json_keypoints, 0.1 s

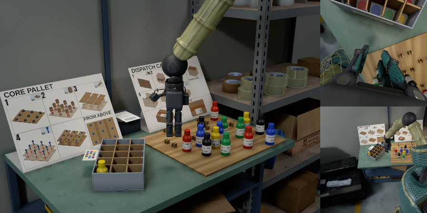R 763 -155 146, 0 0 -100, 35 -93 0, 36. Base. Camera 368 1042 670, 33 -88 -33, -94 -35 0
{"arm": {"points": [762.9, -155.4, 265.6, 753.5, -128.8, 145.6, 773.3, -181.0, 145.5]}, "base": [0.0, 0.0, 0.000]}

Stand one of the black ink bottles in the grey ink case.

{"arm": {"points": [730.5, -196.7, 264.3, 720.4, -170.4, 144.3, 740.2, -222.7, 144.3]}, "base": [0.1, 0.0, 0.000]}
